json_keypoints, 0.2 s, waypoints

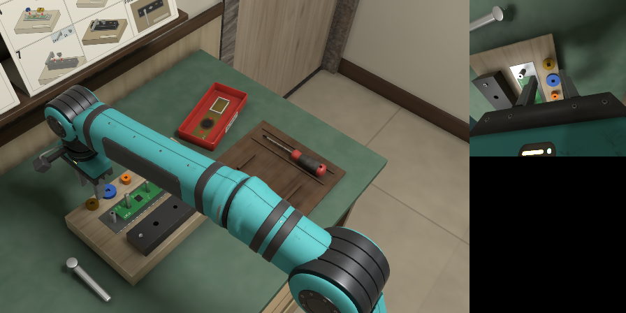R 879 119 115, 0 0 -100, 100 7 0, 43. Base. Camera 249 427 992, 41 -52 -75, -72 -69 8
{"arm": {"points": [878.8, 120.0, 234.9, 847.3, 117.4, 114.9, 910.5, 121.6, 115.0]}, "base": [0.0, 0.0, 0.000]}

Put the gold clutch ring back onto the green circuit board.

{"arm": {"points": [882.9, 125.1, 206.9, 850.7, 122.8, 87.1, 914.0, 127.4, 86.8]}}
